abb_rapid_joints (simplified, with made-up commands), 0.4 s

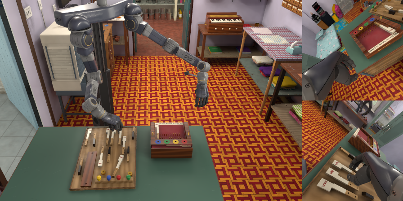R joints 78 -10 -35 93 35 -83 -91, 358 -249 895, 5 5 -100, 72 69 7, 20, tips 15 29 125, 23 64 125, 6 64 125, -10 40 66, -21 39 60. L joints 23 63 -62 31 79 -62 -52, 647 198 990, -13 5 -99, -64 76 12, 20, tips 15 -29 124, 21 -64 125, 4 -64 126, -12 -65 122, -28 -67 109. Torso joints 778. Base. Camera 1282 -954 1890, -55 62 -56, 75 67 0
T_ROB_R: MoveAbsJ [77.8,-10.4,-35.0,92.6,35.4,-83.2,-91.2], v10, fine, tool0;
T_ROB_R: g_MoveTo 19.8;
T_ROB_R: Set_thumb [14.7,29.3,124.7];
T_ROB_R: Set_index [23.2,63.8,125.1];
T_ROB_R: Set_middle [6.4,64.3,125.4];
T_ROB_R: Set_ring [-9.7,40.3,66.0];
T_ROB_R: Set_little [-21.4,39.2,59.7];
T_ROB_L: MoveAbsJ [22.5,62.6,-62.1,31.0,79.4,-62.3,-52.4], v10, fine, tool0;
T_ROB_L: g_MoveTo 20.1;
T_ROB_L: Set_thumb [14.8,-29.1,124.4];
T_ROB_L: Set_index [20.9,-64.1,125.0];
T_ROB_L: Set_middle [4.1,-64.3,125.5];
T_ROB_L: Set_ring [-12.4,-64.9,121.7];
T_ROB_L: Set_little [-27.6,-67.3,109.4];
Set_torso [777.6];
Set_base [0.0,0.0,0.0];

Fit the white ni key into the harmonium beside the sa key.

T_ROB_R: MoveAbsJ [78.4,-10.7,-32.9,90.9,35.6,-83.2,-94.5], v30, fine, tool0;
T_ROB_R: g_MoveTo 20.1;
T_ROB_R: Set_thumb [14.7,29.4,124.7];
T_ROB_R: Set_index [23.3,63.9,125.1];
T_ROB_R: Set_middle [6.4,64.0,125.4];
T_ROB_R: Set_ring [-9.7,40.4,66.2];
T_ROB_R: Set_little [-20.8,38.9,59.2];
T_ROB_L: MoveAbsJ [22.5,62.7,-62.1,30.9,79.4,-62.3,-52.3], v10, fine, tool0;
T_ROB_L: g_MoveTo 19.7;
T_ROB_L: Set_thumb [14.6,-29.7,124.8];
T_ROB_L: Set_index [20.9,-64.3,125.1];
T_ROB_L: Set_middle [4.2,-65.0,124.9];
T_ROB_L: Set_little [-27.6,-67.4,109.4];
Set_base [-0.1,0.2,0.0];
